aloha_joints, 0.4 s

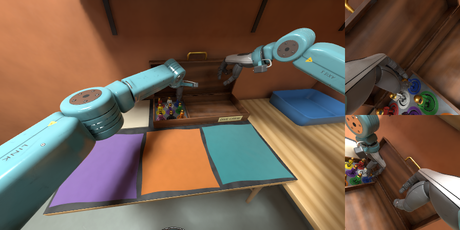R joints 102 56 -74 92 -95 52 -172, 644 -246 199, 26 15 -95, 83 48 30, 11, tips 15 28 124, 16 65 125, 7 44 74. L joints 99 -11 -87 35 60 -58 44, 706 -66 69, 6 -3 -100, -98 17 -6, 7, tips 15 -35 125, 21 -58 126, 4 -58 125. Torso joints 228. Base. Head -3 43. Camera 184 -4 427, 73 -4 -68, -5 -100 0
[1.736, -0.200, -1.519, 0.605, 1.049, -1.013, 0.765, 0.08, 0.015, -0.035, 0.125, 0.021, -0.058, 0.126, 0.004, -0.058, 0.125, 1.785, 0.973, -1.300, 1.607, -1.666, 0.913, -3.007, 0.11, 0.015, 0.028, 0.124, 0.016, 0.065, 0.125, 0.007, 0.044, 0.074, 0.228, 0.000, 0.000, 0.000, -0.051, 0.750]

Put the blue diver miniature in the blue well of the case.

[1.734, -0.202, -1.519, 0.602, 1.050, -1.011, 0.763, 0.10, 0.015, -0.034, 0.125, 0.021, -0.059, 0.126, 0.004, -0.059, 0.125, 1.785, 0.973, -1.300, 1.607, -1.666, 0.912, -3.007, 0.11, 0.015, 0.028, 0.124, 0.015, 0.064, 0.125, 0.007, 0.044, 0.073, 0.228, 0.000, 0.000, 0.000, -0.051, 0.747]
